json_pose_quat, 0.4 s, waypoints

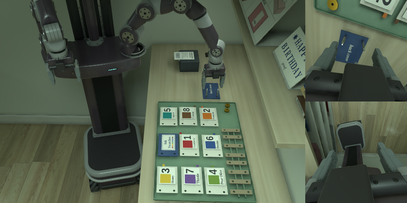R 327 -124 308, 0 0 -100, 0 -100 0, 94. L 247 561 90, 0 0 -100, -11 -99 0, 81. Base. Camera 1386 78 1122, -72 11 -69, 17 98 -3
{"right": {"position": [0.327, -0.124, 0.308], "rotation": [0.001, 1.000, 0.000, -0.001], "gripper": 0.094}, "left": {"position": [0.247, 0.561, 0.090], "rotation": [0.001, -0.999, 0.053, 0.001], "gripper": 0.081}, "base": [0.000, 0.000, 0.000]}

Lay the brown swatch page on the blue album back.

{"right": {"position": [0.327, -0.123, 0.308], "rotation": [0.000, 1.000, 0.000, 0.000]}, "left": {"position": [0.272, 0.528, 0.093], "rotation": [-0.002, -0.964, -0.267, 0.005]}, "base": [0.000, 0.000, -0.001]}
